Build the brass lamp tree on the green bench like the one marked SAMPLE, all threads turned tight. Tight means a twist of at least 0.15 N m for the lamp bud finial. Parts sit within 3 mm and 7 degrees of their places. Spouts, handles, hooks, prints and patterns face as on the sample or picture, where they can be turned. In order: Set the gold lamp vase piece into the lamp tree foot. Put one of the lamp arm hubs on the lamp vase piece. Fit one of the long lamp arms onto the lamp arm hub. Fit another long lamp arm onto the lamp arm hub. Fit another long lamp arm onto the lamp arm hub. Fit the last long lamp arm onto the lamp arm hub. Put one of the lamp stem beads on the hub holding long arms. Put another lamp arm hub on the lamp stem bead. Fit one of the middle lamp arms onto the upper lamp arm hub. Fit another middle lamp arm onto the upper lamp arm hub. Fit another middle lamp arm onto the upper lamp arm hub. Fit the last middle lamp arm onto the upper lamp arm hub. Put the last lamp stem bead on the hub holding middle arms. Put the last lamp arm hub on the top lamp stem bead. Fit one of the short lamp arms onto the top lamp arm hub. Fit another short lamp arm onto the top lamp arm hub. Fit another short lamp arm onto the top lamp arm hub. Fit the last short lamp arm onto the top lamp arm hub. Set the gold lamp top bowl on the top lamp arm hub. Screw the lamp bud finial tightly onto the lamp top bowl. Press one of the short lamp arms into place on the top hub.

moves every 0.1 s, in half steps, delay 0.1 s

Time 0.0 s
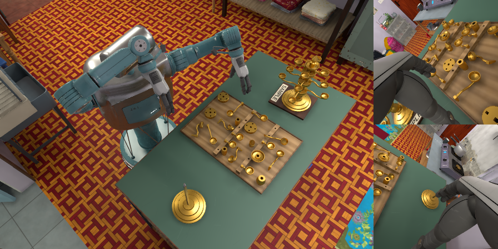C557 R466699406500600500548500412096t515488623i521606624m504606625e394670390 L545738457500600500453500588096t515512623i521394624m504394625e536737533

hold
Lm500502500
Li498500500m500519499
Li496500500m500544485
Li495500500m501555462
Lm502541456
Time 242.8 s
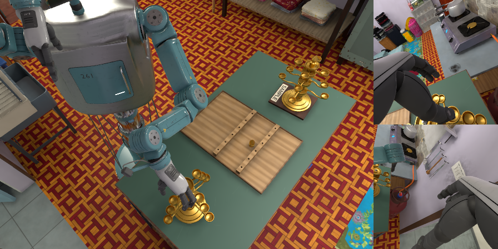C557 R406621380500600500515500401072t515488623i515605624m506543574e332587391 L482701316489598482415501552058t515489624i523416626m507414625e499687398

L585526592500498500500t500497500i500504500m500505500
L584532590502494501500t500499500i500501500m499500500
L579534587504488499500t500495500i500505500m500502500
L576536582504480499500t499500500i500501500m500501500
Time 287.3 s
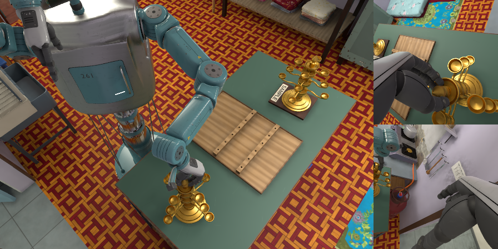C557 R406621380500600500515500401072t515488623i515605624m506543574e332587391 L486709328464593491410463478023t515474624i524436626m506435625e509659393

L500500494500570500500t500490498i499501499m500504499
L498500493500598500500t501487498i499503499m500506499
L498500493500612500500m500506498
L498502493499614502500t500489498i500504499e522492518
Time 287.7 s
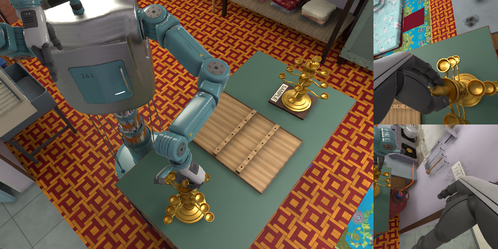C557 R406621380500600500515500401072t515488623i515605624m506543574e332587391 L486709327466593515414463535021t516471625i523435625m506434626e512659395

L496502493499614502500
L493502494500614500500t499489497
L493500496500614500500t499488497m500507498
L492502498500612500500t499489497e505496503
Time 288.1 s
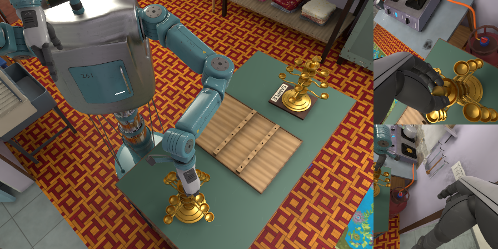C557 R406621380500600500515500401072t515488623i515605624m506543574e332587391 L485709327488593535468463587021t516471625i524436625m506435626e515658398

L494502498499612502500
L494502500500614500500t500488497
L493502502500614500500t500487496i499504499m500507497
L493502504502614501500t500485496m500508497
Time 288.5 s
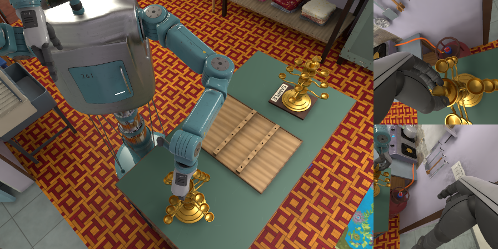C557 R406621380500600500515500401072t515488623i515605624m506543574e332587391 L485709327517593533541463583021t516472625i524436625m506435626e514658397

L495502505502614501500
L495502505500614500500t499485496e476496479
L496502507500614500500
L498502508501616498500
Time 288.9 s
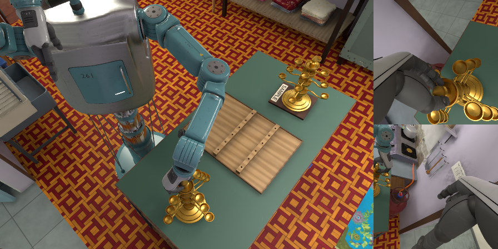C557 R406621380500600500515500401072t515488623i515605624m506543574e332587391 L485709327535593510589463527021t516471625i524436625m507435626e510658393

L500502506501616498500
L502502507502614499500
L502502507502614499500
L505502505501614498500e483490487
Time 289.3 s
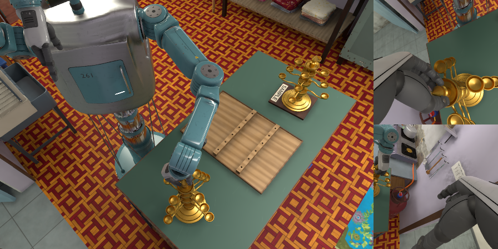C557 R406621380500600500515500401072t515488623i515605624m506543574e332587391 L485709328531593481580463452021t516471625i524436625m507435626e504658390

L505502503501614498500
L505502503501610498500
L506502502501592498500
L504502501501568498500
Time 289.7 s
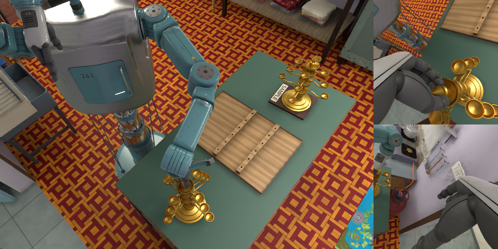C557 R406621380500600500515500401072t515488623i515605624m506543574e332587391 L485709328509593464525463411021t516471625i524436625m507435626e503656388

L502502501501538498500
hold
hold
hold
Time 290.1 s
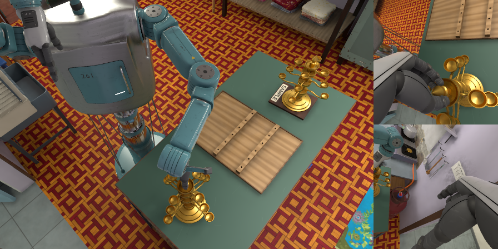C557 R406621380500600500515500401072t515488623i515605624m506543574e332587391 L485709328503593464510463407021t516471625i524436625m507435626e503656388

Lt498486496
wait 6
Lt497486496
Lt499493499i500502500m500504499
Lt501500500i500499500m500499500
Lt500501500
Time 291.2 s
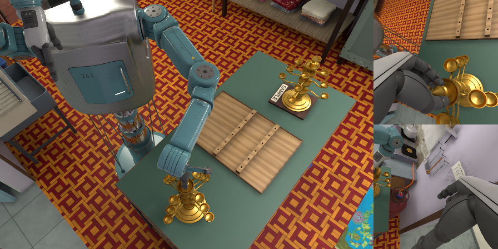C557 R406621380500600500515500401072t515488623i515605624m506543574e332587391 L485709328503593464510463407021t516472625i524436625m507435626e503656388

Lt500502500i500498500m500498500
Lt500502500i500498500m500497500
Lt500503500i500497500m500496500
Li500497500
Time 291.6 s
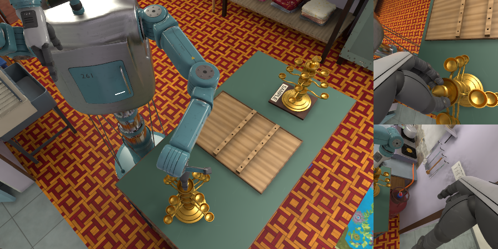C557 R406621380500600500515500401072t515488623i515605624m506543574e332587391 L485709328504593463510463408026t516474625i524433625m507432626e503656388

Lt499502500i500498500
Lt499500500
Lm500500499
L500498500498488499500
L498498499498470499500t500500499e502492499
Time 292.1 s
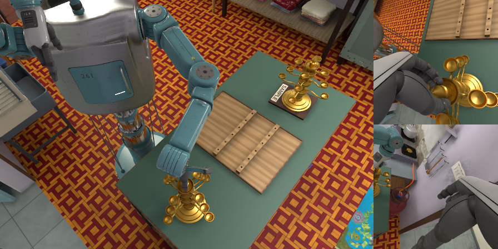C557 R406621380500600500515500401072t515488623i515605624m506543574e332587391 L485709328505593463513463408030t515476625i524431625m507430625e503656388

L496500499500442500500
L495500497500412500500m500501500
L493500494500394500500
L495500495500388500500
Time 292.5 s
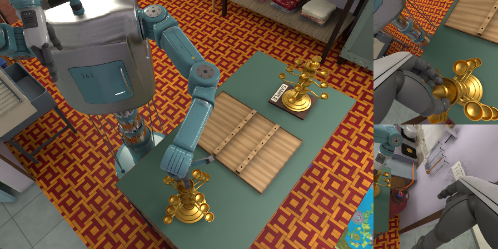C557 R406621380500600500515500401072t515488623i515605624m506543574e332587391 L485709328525593471560462430030t516476624i524431625m507431625e503656388

L497500495500386500500
L498500493499386502500e523502516
L498502493499388502500
L500500492500388500500
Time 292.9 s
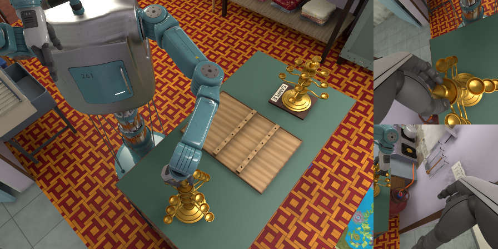C557 R406621380500600500515500401072t515488623i515605624m506543574e332587391 L485709327537593498593463496030t516476624i524431625m507431625e507657391

L502500492500386500500
L504500493500386500500
L505500495500386500500e526496521
L505500495499386502500
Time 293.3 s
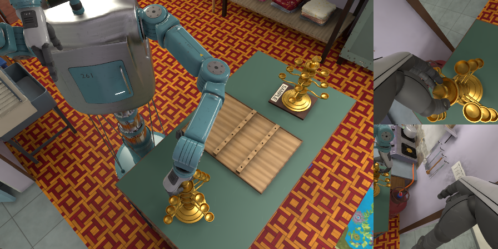C557 R406621380500600500515500401072t515488623i515605624m506543574e332587391 L485709327527592527566462565030t516476624i524431625m507431625e512658395

L505500497499386502500
L507500498500388500500
L506500500500388500500
L506500500500386500500e505496505
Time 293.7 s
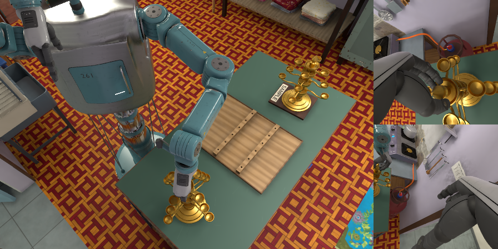C557 R406621380500600500515500401072t515488623i515605624m506543574e332587391 L485709327499593538498462593030t516476624i524431625m507431625e515658398

L506500502500386500500
L507500504500386500500
L505500503500386500500e490498491
L505500505500386500500
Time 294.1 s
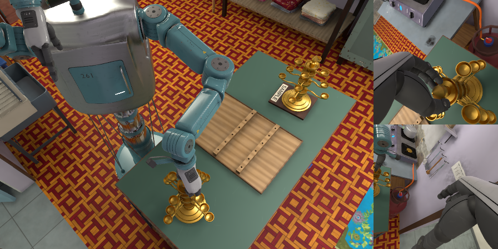C557 R406621380500600500515500401072t515488623i515605624m506543574e332587391 L486709327472593525430462561030t516476624i524431625m507431625e514658397

L502500507500386500500
L500500506500386500500
L500500506501400498500
L498500506501424498500e485500488
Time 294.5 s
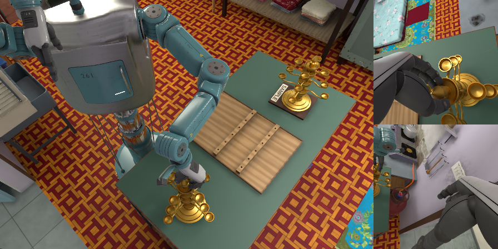C557 R406621380500600500515500401072t515488623i515605624m506543574e332587391 L486709327462593497408462494030t516476624i524431625m507431625e510659394

L499500504500454500500
L500500500500480500500
hold
hold
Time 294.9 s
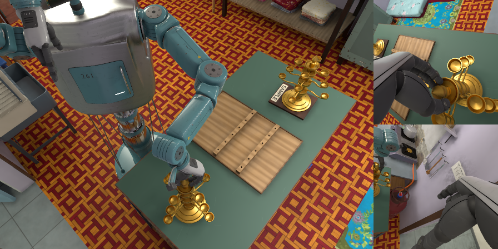C557 R406621380500600500515500401072t515488623i515605624m506543574e332587391 L486709328464593490411463474030t516476624i524431625m507431625e509659393

L500500500
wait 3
Lt500496500i500505500m500504500
L501498502500498500500
Li500505500m500504500
L500500500500502500500t499501500i500505500m500504500
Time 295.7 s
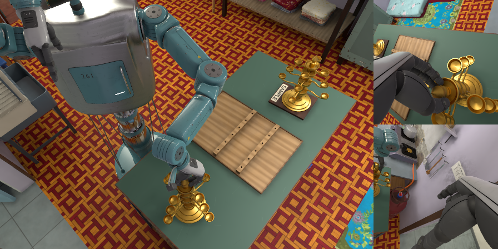C557 R406621380500600500515500401072t515488623i515605624m506543574e332587391 L486709328464593489411463474024t516474624i524435625m507434625e509659393

L501500498500518500500i500501500m500504500
L501500496500540500500t500498500i500501500m499500500
L500500494499572502500t501492499i499503499m500501499
L498500493500598500500t501487497i499506498m500503498
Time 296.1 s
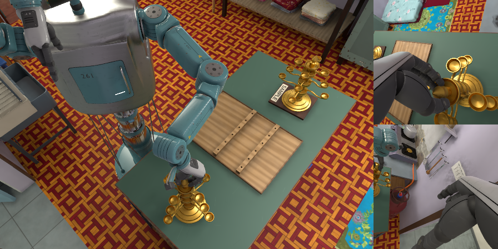C557 R406621380500600500515500401072t515488623i515605624m506543574e332587391 L486709328463593497408463492023t515474624i524436626m506436625e510659394

L498500493500610500500t500487497i499507498m500505498
L496500493500614500500t500487497i499508498m500507498e520490518
L495500495499614502500
L493500496499614502500
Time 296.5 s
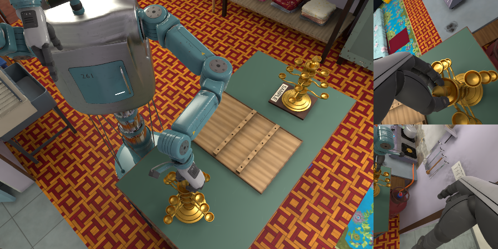C557 R406621380500600500515500401072t515488623i515605624m506543574e332587391 L486709327472593525429463560021t516472624i524437626m506435625e514657397

L493500496500614500500
L492500498500614500500
L492500500500614500500e500498500
L493502502500614500500e495496495
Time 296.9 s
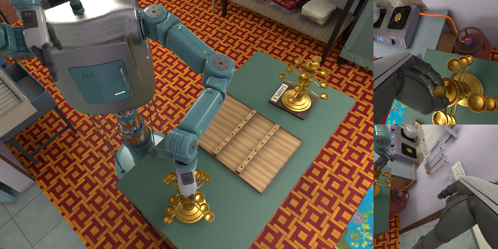C557 R406621380500600500515500401072t515488623i515605624m506543574e332587391 L485709327499593537496463593021t516472624i524437626m506435625e515657398

L493500504502614501500
L494500507502614501500
L496502507502614501500
L496502507500614500500
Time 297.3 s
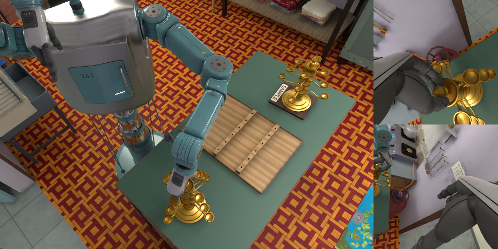C557 R406621380500600500515500401072t515488623i515605624m506543574e332587391 L485709327526593526565463566021t516472624i524437626m506435626e512658395

L498502508500614500500
L500502508501614498500
L502502509501614498500e476490479
L504502509501614498500
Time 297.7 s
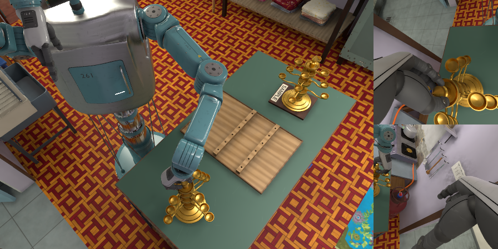C557 R406621380500600500515500401072t515488623i515605624m506543574e332587391 L484709328537593498593463497021t516472624i524437626m506436625e507658391

L506500508501614498500
L507500506501614498500
L507502504501614498500
L507502504500610500500e493488494
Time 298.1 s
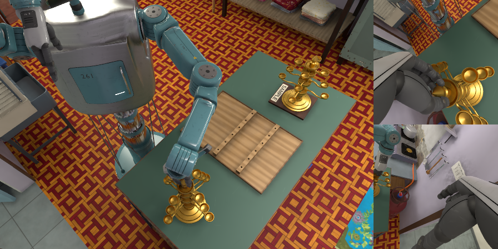C557 R406621380500600500515500401072t515488623i515605624m506543574e332587391 L485709328524593472561463430021t515472624i524438626m506436625e503657389

L508500502500590500500
L506500500500566500500
L502500499499536498500
hold
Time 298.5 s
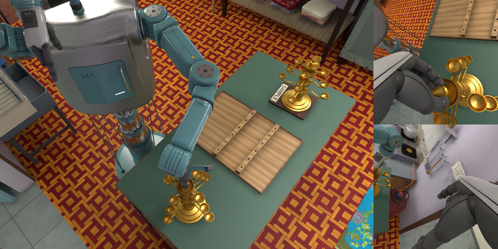C557 R406621380500600500515500401072t515488623i515605624m506543574e332587391 L485709328504593463512463408020t515472624i524438626m506436625e503655388

hold
L500502500500500500500
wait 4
L501500498
hold
hold
hold
Li498505498m500507497
Lt500494499i499503499m500503499
Lt500501500i501500500m500499500
Li500499500
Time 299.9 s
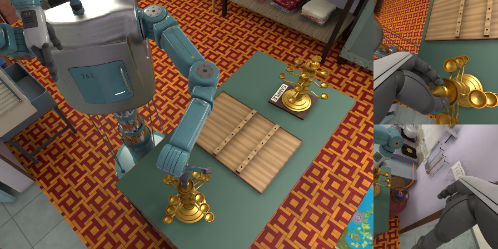C557 R406621380500600500515500401072t515488623i515605624m506543574e332587391 L485709328504593463509463408024t515474625i524436626m506434625e503655388

Lt500502500i500499500m500498500
Lt500502500i500498500m500497500
Lt500503500i500497500m500496500
Li500496500
hold
Lt500500499i500497500
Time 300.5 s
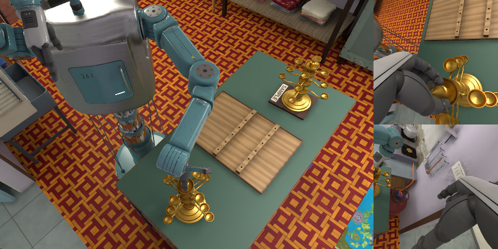C557 R406621380500600500515500401072t515488623i515605624m506543574e332587391 L485709328504593463509463408030t515477625i525432626m506430625e503655388

Lt500499500
L500500500500488500500i499499500
L498500501500470500500
L496500499500440500500
L495502497500408500500
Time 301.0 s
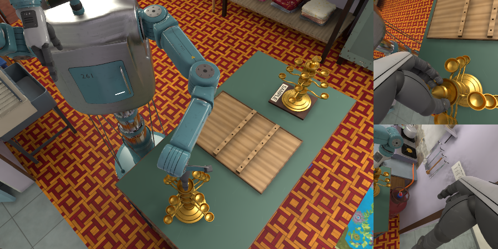C557 R406621380500600500515500401072t515488623i515605624m506543574e332587391 L485709328509593464523463410030t515476625i524430626m506430626e503656388

L493502496500390500500e507506506
L493500496500384500500e514504510
L496498493500382500500e517502513
L498500493500382500500
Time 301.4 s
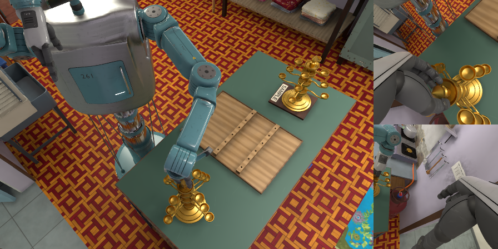C557 R406621380500600500515500401072t515488623i515605624m506543574e332587391 L485709328533593481580462453030t515476625i524430626m506430626e505657390

L500500494500382500500
L500500494500382500500
L502500492500382500500
L504500493498384499500e527496522
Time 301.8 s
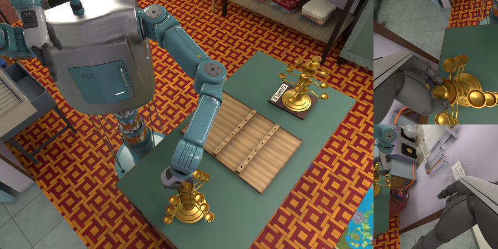C557 R406621380500600500515500401072t515488623i515605624m506543574e332587391 L485709327536592512588462530030t515476625i524430626m506430626e510658394

L506500493498384499500e526494521
L507500496499382502500e522496518
L507500498499382502500
L507500498500382500500
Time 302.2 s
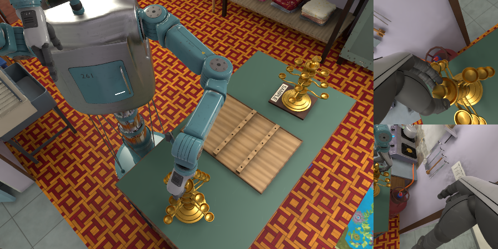C557 R406621380500600500515500401072t515488623i515605624m506543574e332587391 L485709327515593535536462585030t515476625i524430626m506430626e515657397

L506500500500382500500
L506500502500382500500
L507500504500382500500e497496497
L507500504500382500500e492494492
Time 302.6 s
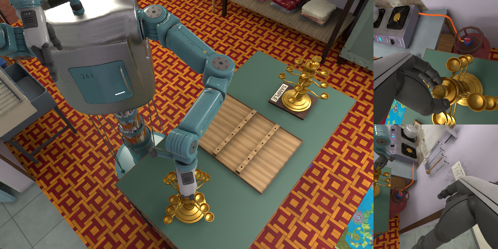C557 R406621380500600500515500401072t515488623i515605624m506543574e332587391 L485709327484593534459462583030t515476625i524430626m506430626e515657398

L505500505498382499500e488498489
L502502507500382500500
L500500506500382500500
L500500506500384500500
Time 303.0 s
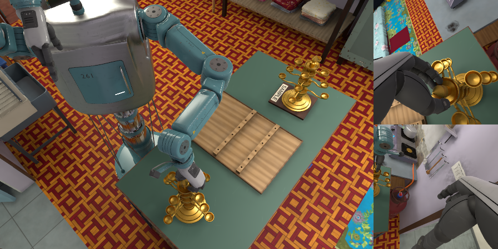C557 R406621380500600500515500401072t515488623i515605624m506543574e332587391 L486709328464593510411462524030t515476625i524430626m506430626e512658395

L500500506500398500500
L498500506500420500500
L499500504501450498500e488498491
hold
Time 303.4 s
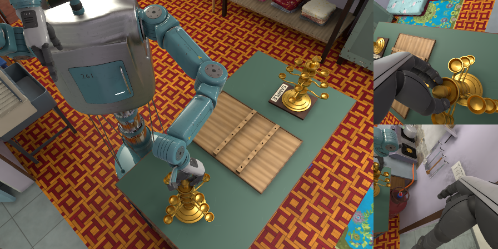C557 R406621380500600500515500401072t515488623i515605624m506543574e332587391 L486709328465593485415462464030t515476625i524430626m506430626e508660392

L500500500500496500500
hold
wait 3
L499500498t500498500i500502500m500502500
Lt500495500i500506500m500505500
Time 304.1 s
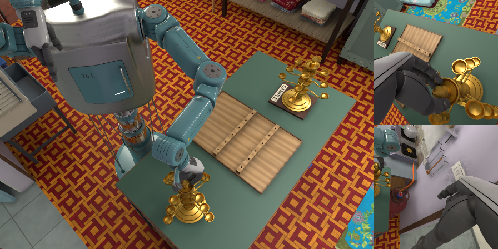C557 R406621380500600500515500401072t515488623i515605624m506543574e332587391 L486709328466593484417463460030t515476625i524430626m506430626e508659392

Lt500495500m500505500
L500500500500502500500t500495500i500506500m500506500
L501500498500518500500t500499499i500502499m500501499
L501500496500540500500t501490497i499505498m500505498
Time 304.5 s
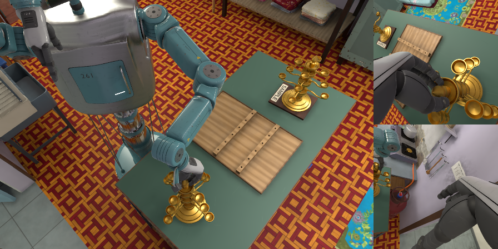C557 R406621380500600500515500401072t515488623i515605624m506543574e332587391 L486709328466593484416463461022t515473625i524435626m506435626e508659392

L502500494500572500500t501481494i499509497m500508496
L500500494499598502500t502476492i498511497m500511496
L500500492499610502500m500512495
L498500493500614500500e523488516
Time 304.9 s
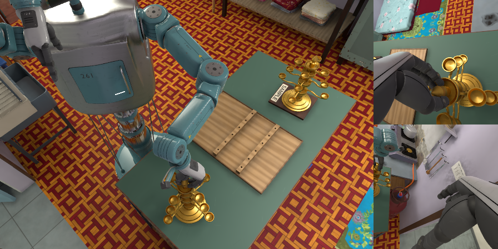C557 R406621380500600500515500401072t515488623i515605624m506543574e332587391 L486709327463593505408462512020t516471624i524437625m506435625e511658395

L496500493500614500500t501477492i499510497
L495500495499614502500t500483495i499507498m499509497
L495500495499614502500t500484495i499506498
L495500497499614502500
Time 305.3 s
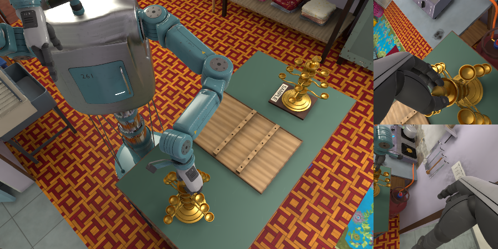C557 R406621380500600500515500401072t515488623i515605624m506543574e332587391 L485709327479593531447463576020t516471624i524437625m506435625e515657397

L494500498502612501500t501482495i499507498e501496502
L494500500502612501500t501480494i499508498m500510496
L494500500500614500500t501478492i499509497m500511495
L493500502500614500500t501477492i498510497m500512495
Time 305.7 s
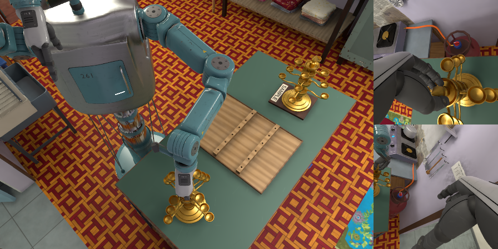C557 R406621380500600500515500401072t515488623i515605624m506543574e332587391 L485709327508593537519462591020t516471624i524437625m506435625e514657397

L495500503502614501500
L495500503502614501500t500477492
L497500505502614501500e476494479
L498500506501614498500
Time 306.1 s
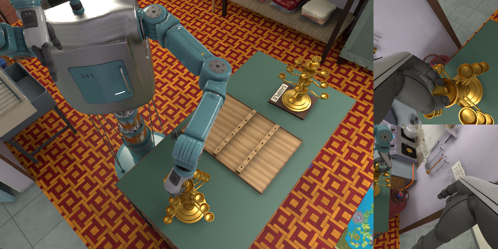C557 R406621380500600500515500401072t515488623i515605624m506543574e332587391 L485709327532593519579463548020t517471624i523437625m506435625e511658394

L498500506501614498500
L500500506502614499500
L502500507502614499500
L503500505501614498500
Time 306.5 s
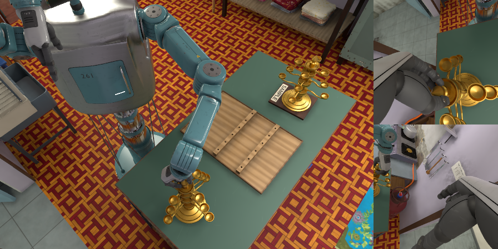C557 R406621380500600500515500401072t515488623i515605624m506543574e332587391 L485709328536593489589463475020t517471624i523437625m506435625e506658390

L505500505501614498500e483488487
L505500503501610498500
L503500503501592498500t498477492i499510497
L504500501501568498500
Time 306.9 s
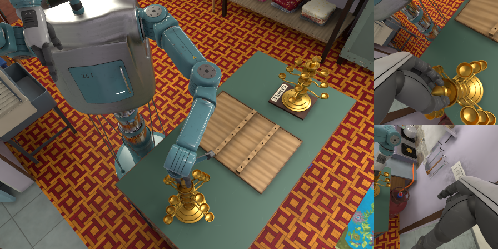C557 R406621380500600500515500401072t515488623i515605624m506543574e332587391 L485709328517593467545463419020t517471624i523437625m506435625e503656389

L502500501501538498500
hold
L498500499
hold
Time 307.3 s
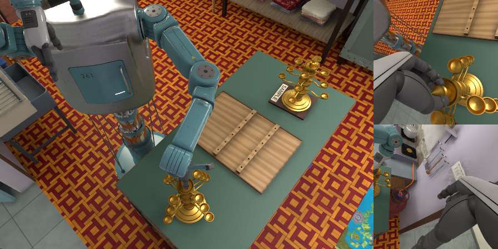C557 R406621380500600500515500401072t515488623i515605624m506543574e332587391 L485709328509593464525463411020t516471624i524437625m506435625e503656388

hold
hold
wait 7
R502502501502500499500
R508506502505502495500
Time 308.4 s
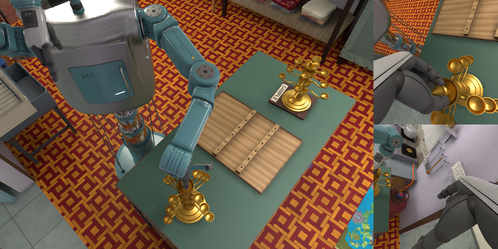C557 R406621380500600500515500401072t515488623i515605624m506543574e332587391 L485709328509593464525463410020t516471624i524437625m506435625e503656388

R515512504509504488500
R525516507517506482500
R533520509524508477500
R543524511530512471500
